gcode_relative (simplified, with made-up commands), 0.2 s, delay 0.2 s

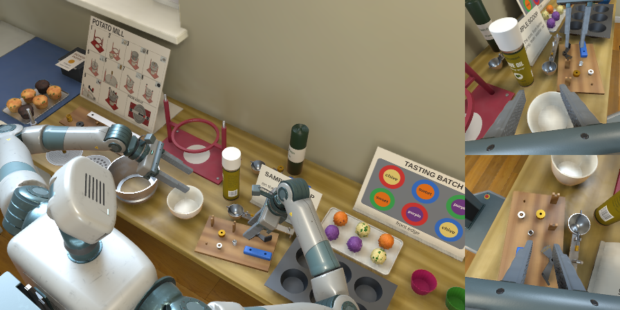R 543 -76 75, -13 43 -89, 95 30 0, 39. L 536 175 142, 40 -65 -64, -85 -53 0, 68. Base. Camera -191 -546 1317, 56 41 -72, 60 -80 1

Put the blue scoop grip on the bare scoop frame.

T1 G91 G1 X-5.1 Y-8.8 Z-7.2 A0.5 B0.3 C0.3 S39.0
T2 G91 G1 X0.0 Y-0.4 Z0.0
